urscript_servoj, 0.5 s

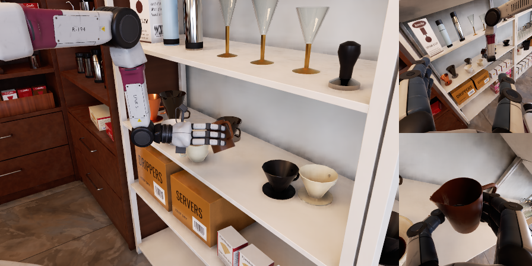R joints 93 24 1 86 52 80 53, 495 -619 124, 26 -96 -13, -81 -29 51, 59, tips 0 -43 145, 23 33 147, 0 34 147, -23 36 146. L joints 143 19 -8 125 -94 76 80, 460 119 404, 30 -95 -8, -88 -24 -41, 126, tips 0 76 145, 23 -74 147, 0 -74 147, -23 -74 147. Torso joints 296. Camera -433 -729 535, 91 17 -39, 17 -99 -2
servoj([1.6286, 0.4135, 0.0140, 1.4980, 0.9085, 1.3892, 0.9187]) # right
rq_move(135) # right
set_thumb([0.000, -0.043, 0.145]) # right
set_index([0.023, 0.033, 0.147]) # right
set_middle([0.000, 0.034, 0.147]) # right
set_ring([-0.023, 0.036, 0.146]) # right
servoj([2.4906, 0.3323, -0.1372, 2.1897, -1.6418, 1.3302, 1.3971]) # left
rq_move(0) # left
set_thumb([0.000, 0.076, 0.145]) # left
set_index([0.023, -0.074, 0.147]) # left
set_middle([0.000, -0.074, 0.147]) # left
set_ring([-0.023, -0.074, 0.147]) # left
set_torso([0.296])

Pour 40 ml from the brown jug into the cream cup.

servoj([1.6978, 0.5763, -0.0090, 1.5847, 0.6930, 1.2370, 1.2453]) # right
rq_move(164) # right
set_thumb([0.000, -0.017, 0.140]) # right
set_index([0.023, 0.020, 0.144]) # right
set_middle([0.000, 0.020, 0.144]) # right
set_ring([-0.023, 0.023, 0.144]) # right
servoj([2.4887, 0.3328, -0.1374, 2.1892, -1.6420, 1.3302, 1.3960]) # left
